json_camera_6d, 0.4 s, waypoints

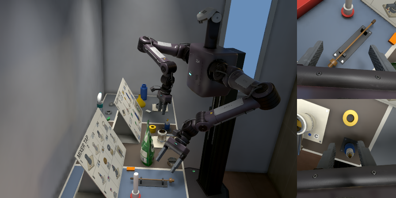R 82 76 1570, -16 92 36, -38 -39 84, 43. L 78 305 1163, -59 80 -12, -62 -35 71, 90. Base. Camera 860, 4 -91 -41
{"right": {"position": [0.082, 0.076, 1.570], "rotation": [-0.909, 0.004, -0.416, -0.384, -0.394, 0.835], "gripper": 0.043}, "left": {"position": [0.078, 0.305, 1.163], "rotation": [-0.522, -0.489, -0.699, -0.618, -0.348, 0.705], "gripper": 0.090}, "base": [0.000, 0.000, 0.000]}

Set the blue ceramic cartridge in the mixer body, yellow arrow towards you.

{"right": {"position": [0.128, 0.101, 1.611], "rotation": [-0.938, 0.102, -0.331, -0.344, -0.395, 0.852], "gripper": 0.043}, "left": {"position": [0.078, 0.305, 1.163], "rotation": [-0.522, -0.490, -0.698, -0.618, -0.348, 0.705], "gripper": 0.090}, "base": [0.000, 0.000, 0.000]}
